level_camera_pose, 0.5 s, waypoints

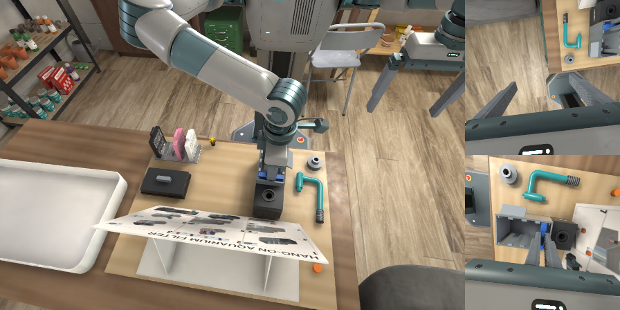R 82 574 331, 0 100 0, -17 0 -99, 9. L 378 413 404, 0 100 0, -99 0 16, 128. Base. Camera 696, -4 82 57, 100 5 0
R520644333500600500483500401009 L594603351500600500401500516128 B500500500

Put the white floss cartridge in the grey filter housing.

R520639333500600500482500402022
